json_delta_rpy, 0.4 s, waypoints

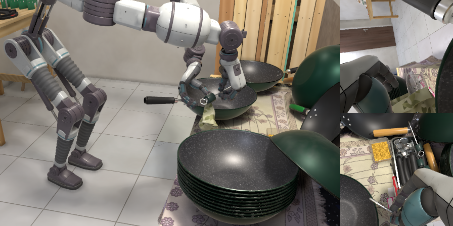R 905 -125 770, -52 38 -76, 72 -28 -63, 0, tips 21 48 153, 30 67 155, 5 68 155. L 822 -141 713, 77 -40 -50, 46 89 0, 70, tips 21 -13 153, 30 -103 155, 6 -103 154. Base. Camera 1251 -1411 1347, -36 81 -46, 91 42 2

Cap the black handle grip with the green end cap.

{"right": {"position": {"x": 0.8, "y": 0.2, "z": -1.1}, "rotation": {"roll": -0.1, "pitch": 0.0, "yaw": 0.0}, "thumb": {"thumb_x": 3.9, "thumb_y": 23.9, "thumb_z": -9.0}, "index": {"index_x": -0.3, "index_y": -14.5, "index_z": -6.1}, "middle": {"middle_x": 1.2, "middle_y": -8.0, "middle_z": -4.1}}, "left": {"position": {"x": 0.1, "y": -0.2, "z": -1.1}, "rotation": {"roll": -0.5, "pitch": 0.3, "yaw": 0.4}, "thumb": {"thumb_x": 0.2, "thumb_y": 0.0, "thumb_z": 0.0}, "index": {"index_x": 0.0, "index_y": -0.2, "index_z": 0.0}, "middle": {"middle_x": 0.0, "middle_y": -0.2, "middle_z": 0.0}}, "base": {"forward": 0.8, "left": -0.5, "turn_left": 0.0}}
